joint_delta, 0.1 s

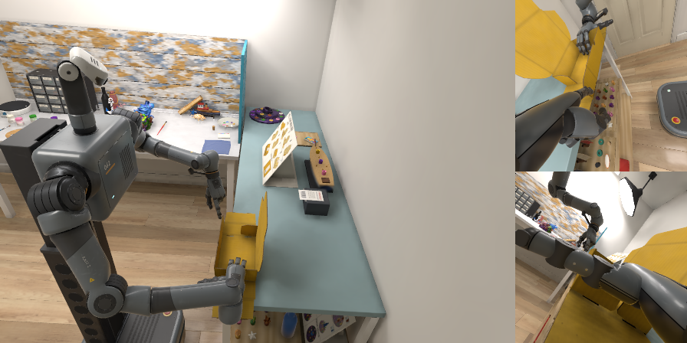R joints 19 23 -21 73 102 -71 -87, 509 -59 856, -1 57 -82, 6 82 57, 67, tips 123 1 31, 27 84 125, 6 84 125, -16 84 121. L joints -19 48 -8 128 52 -72 -25, 369 290 900, -15 16 -98, -61 76 22, 4, tips 39 -71 103, 33 -142 96, 6 -40 65, -13 -38 59. Torso joints 774. Base. Camera 576 -792 1838, -1 83 -56, 100 5 7

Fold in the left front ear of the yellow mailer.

R498492498482497504487498t500500500i500500500m500497500r500500500 L573491454435501500486499t500501499i500500501m500500500r500500500 B500500500
